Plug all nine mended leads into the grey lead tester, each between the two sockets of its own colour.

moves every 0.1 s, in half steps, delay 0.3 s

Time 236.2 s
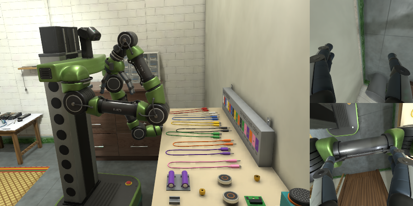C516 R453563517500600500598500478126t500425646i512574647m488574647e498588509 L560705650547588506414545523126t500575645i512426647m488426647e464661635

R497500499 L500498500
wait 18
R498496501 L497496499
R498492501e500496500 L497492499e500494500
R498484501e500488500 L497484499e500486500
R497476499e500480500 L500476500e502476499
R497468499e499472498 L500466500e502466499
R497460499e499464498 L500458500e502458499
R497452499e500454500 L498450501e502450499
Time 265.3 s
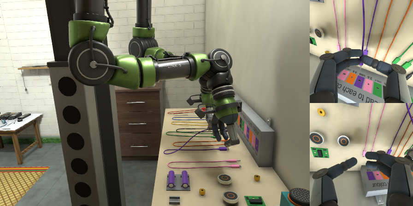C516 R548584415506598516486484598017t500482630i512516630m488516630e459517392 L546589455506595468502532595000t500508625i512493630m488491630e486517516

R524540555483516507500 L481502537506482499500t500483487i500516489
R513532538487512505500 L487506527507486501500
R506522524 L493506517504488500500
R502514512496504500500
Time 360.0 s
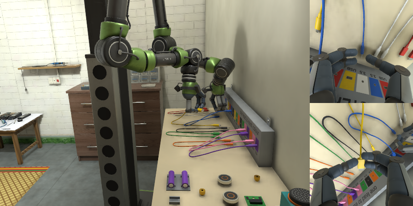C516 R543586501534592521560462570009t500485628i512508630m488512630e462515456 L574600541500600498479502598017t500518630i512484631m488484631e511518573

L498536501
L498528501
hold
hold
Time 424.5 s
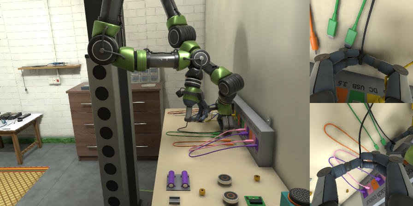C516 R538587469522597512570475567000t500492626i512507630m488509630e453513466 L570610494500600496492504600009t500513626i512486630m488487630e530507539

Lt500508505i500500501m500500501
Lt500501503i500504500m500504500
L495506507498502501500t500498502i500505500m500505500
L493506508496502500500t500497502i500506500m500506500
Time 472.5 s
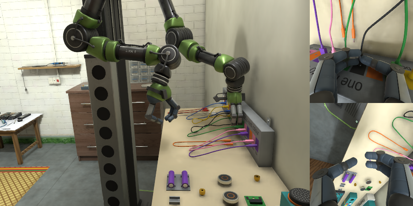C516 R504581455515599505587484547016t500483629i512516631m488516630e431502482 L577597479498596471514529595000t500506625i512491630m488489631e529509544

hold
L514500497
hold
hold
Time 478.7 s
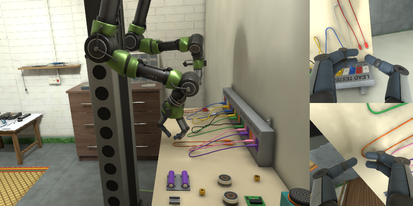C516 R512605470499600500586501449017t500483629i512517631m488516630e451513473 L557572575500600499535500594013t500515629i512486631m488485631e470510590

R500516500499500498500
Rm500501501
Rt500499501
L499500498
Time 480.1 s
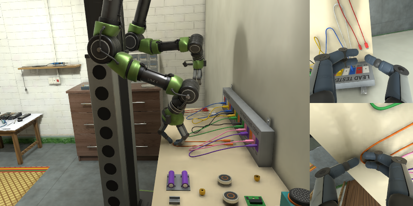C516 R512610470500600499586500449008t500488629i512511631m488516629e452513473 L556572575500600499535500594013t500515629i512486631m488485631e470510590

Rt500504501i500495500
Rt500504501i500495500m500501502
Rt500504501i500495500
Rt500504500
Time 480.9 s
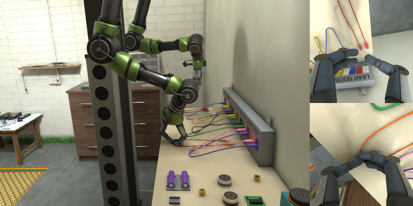C516 R512610470500600500586500449000t500495629i512504632m488517630e452513473 L556572575500600499535500594013t500515629i512486631m488485631e470510590

Rm500492497
hold
Rm500498499
Rt500510493
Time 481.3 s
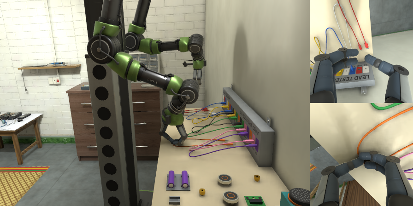C516 R512610470500600500586500449000t500497628i512503630m488511628e452513473 L557572575500600499535500594013t500515629i512486631m488485631e470510590

hold
R498500501
R498494501
R498488501
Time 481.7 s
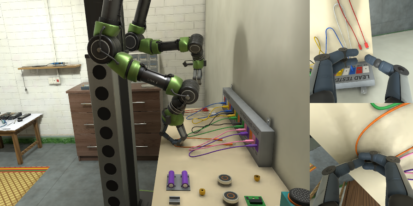C516 R512610470500600500586500449000t500498627i512503630m488508626e453513473 L557572575500600499535500594013t500515629i512486631m488485631e470510590

R498482501t500510493i500488494m500498500
R496474502500506500500
R490468503500512500500
R487458505500520500500t500511492i500487493m500498499
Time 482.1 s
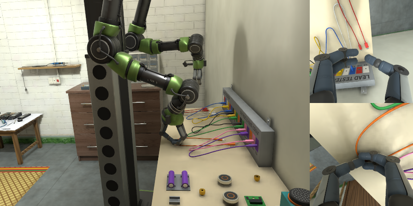C516 R512609470500600500586500449000t500498627i512503630m488508626e452513473 L557572575500600499535500594013t500515629i512486631m488485631e470510590

R482450505500528500500
R479444507501536502500
R474442507499542503500
R472440508497546504500
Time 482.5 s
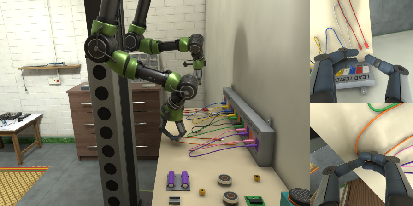C516 R511605471500600500583500445000t500498628i512503631m488508627e449512474 L557572575500600499535500594013t500515629i512486631m488485631e470510590

R472442508496550505500
R473442510494552506500
R474440511494552506500
R476438510494550506500
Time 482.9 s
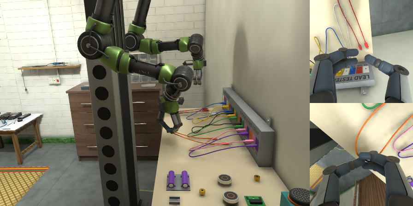C516 R508596472499600499570500429000t500499628i512503631m488508627e443509478 L556572575500600499535500594013t500515629i512486631m488485631e470510590

R479434511492548506500
R481432510493546508500
R483430511491544509500
R488432511491540509500
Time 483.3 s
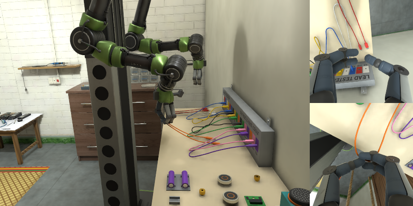C516 R503587473496600497548499412000t500499628i512503631m488508627e435505482 L556572575500600499535500594013t500515629i512486631m488485631e470510590

R491438509492536511500
R496446509494530510500
R497454506496524509500
R498464505497518506500
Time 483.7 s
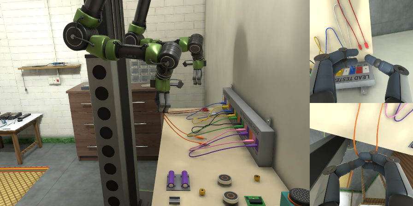C516 R500576475490599494525496403000t500499628i512503631m488508627e429501482 L556572575500600499535500594013t500515629i512486631m488485631e470510590

R499474503497512504500
R499484503
hold
hold
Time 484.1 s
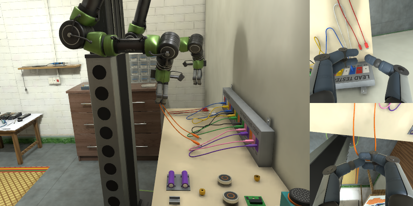C516 R500568476484598492511494401000t500499628i512503631m488508627e427500480 L556572575500600499535500594013t500515629i512486631m488485631e470510590

hold
hold
R497496499500504504500
R491494500497506508500
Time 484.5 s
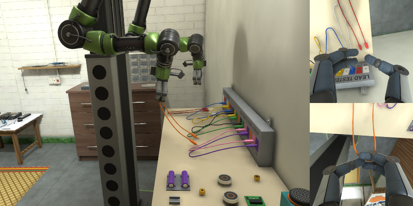C516 R499566476483598492508494401000t500499628i512503631m488508627e427499479 L556572575500600499535500594013t500515629i512486631m488485631e470510590

R484488499496510514500
R476482501495514516500
R466478504496522522500
R459476513498526526500
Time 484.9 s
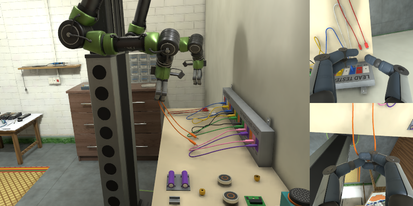C516 R499566476481598492507493400000t500499628i512503631m488508627e427499479 L556572575500600499535500594013t500515629i512486631m488485631e470510590

R462482531501530522500
R473490551504532516500
R491498564507530510500
R506502567507524505500
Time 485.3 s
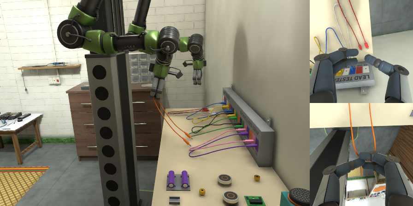C516 R494563477471595492498491400000t500499628i512503631m488508627e426499479 L556572575500600499535500594013t500515629i512486631m488485631e470510590

R518504565506518503500
R525504564504512500500
R529506564
R531510567501506497500
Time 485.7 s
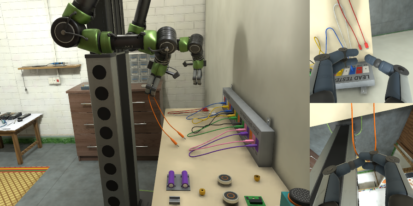C516 R491562485463593500483493402000t500499628i512503631m488508627e424498469 L556572575500600499535500594013t500515629i512486631m488485631e470510590

R535520570500506496500
R536530572500506491500
R537542571499506489500
R539552570499504485500
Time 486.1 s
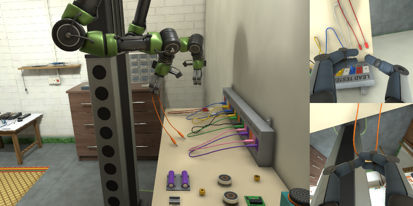C516 R495563495463593503478494403000t500499628i512503631m488508627e430501454 L556572575500600499535500594013t500515629i512486631m488485631e470510590

R538560568500502482500
R538564564500502482500
R536568560499500480500
R534572556500498482500
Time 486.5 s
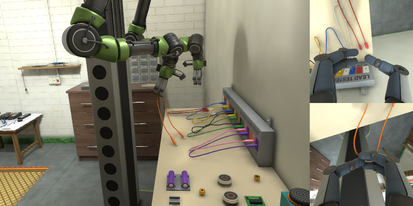C516 R501569506467594503475494403000t500499628i512503631m488508627e441505444 L556572575500600499535500594013t500515629i512486631m488485631e470510590

R532576551500496482500
R530580548501496481500
R525584543501496481500
R522584538500496482500
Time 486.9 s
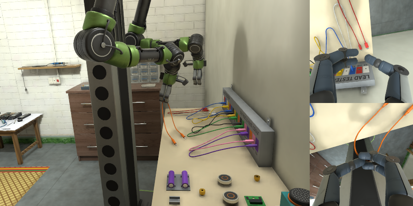C516 R507579516476597502474495403000t500499628i512503631m488508627e452509442 L557572575500600499535500594013t500515629i512486631m488485631e470510590

R519580531501494484500
R515574524499494485500
R512566519
R508554516500496491500
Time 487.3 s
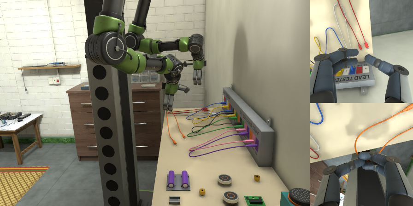C516 R512592523486599501476498403000t500499628i512503631m488508627e460512444 L557572575500600499535500594013t500515629i512486631m488485631e470510590

R506542511501496493500
R504530507
R502518504
hold
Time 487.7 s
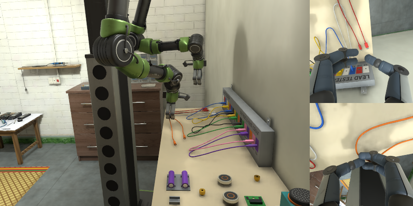C516 R514604527493600500479499402000t500499628i512503631m488508627e466514448 L557572575500600499535500594013t500515629i512486631m488485631e470510590

hold
hold
hold
hold
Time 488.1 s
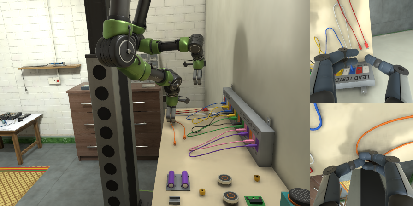C516 R515607527494600501480500402000t500499628i512503631m488508627e466515448 L557572575500600499535500594013t500515629i512486631m488485631e470510590

hold
hold
hold
hold
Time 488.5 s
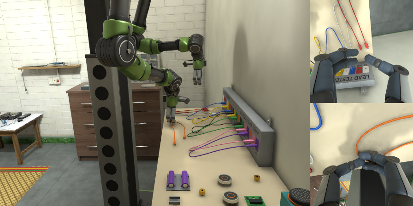C516 R515607527494600501480500402000t500499628i512503631m488508627e467515448 L557572575500600499535500594013t500515629i512486631m488485631e470510590

hold
hold
hold
hold
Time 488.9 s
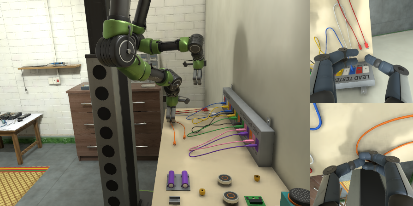C516 R515607527494600501480500402000t500499628i512503631m488508627e466515448 L557572575500600499535500594013t500515629i512486631m488485631e470510590

hold
R497500495499498498500
R496502488
R494502480500494496500
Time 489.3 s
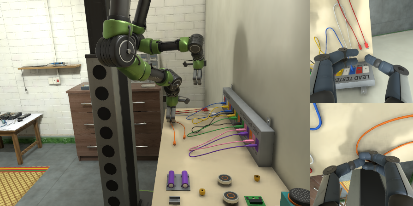C516 R515607527494600501480500402000t500499628i512503631m488508627e466515448 L557572575500600499535500594013t500515629i512486631m488485631e470510590

R490502473500492496500
R488502465500490496500
R487504459499490494500
R488504461499490494500
